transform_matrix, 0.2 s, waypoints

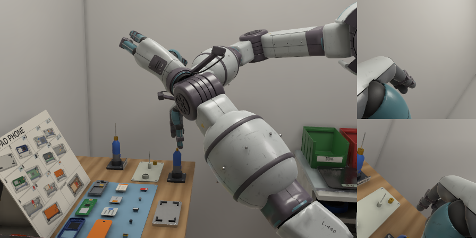R 634 -278 160, 0 -1 -100, 30 -95 1, 68, tips 22 1 155, 28 121 156, 7 57 115. L 633 106 516, 16 -99 0, -89 -14 -43, 119, tips 21 14 152, 30 -130 154, 6 -130 154. Base. Camera 423 1155 630, 14 -95 -27, -99 -15 2
right matrix: 0.953 0.302 0.001 0.634 0.302 -0.953 -0.008 -0.278 -0.002 0.008 -1.000 0.160; gripper: 0.068; thumb: 0.022 0.001 0.155; index: 0.028 0.121 0.156; middle: 0.007 0.057 0.115
left matrix: -0.421 -0.893 0.158 0.633 -0.065 -0.144 -0.987 0.106 0.905 -0.426 0.003 0.516; gripper: 0.119; thumb: 0.021 0.014 0.152; index: 0.030 -0.130 0.154; middle: 0.006 -0.130 0.154
base: 0.000 0.000 0.000

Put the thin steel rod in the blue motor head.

right matrix: 0.954 0.298 0.001 0.634 0.298 -0.954 -0.008 -0.278 -0.001 0.008 -1.000 0.160; gripper: 0.086; thumb: 0.021 -0.014 0.152; index: 0.022 0.130 0.152; middle: 0.008 0.054 0.093
left matrix: -0.423 -0.892 0.159 0.633 -0.067 -0.144 -0.987 0.106 0.904 -0.428 0.001 0.516
base: 0.000 -0.001 0.000
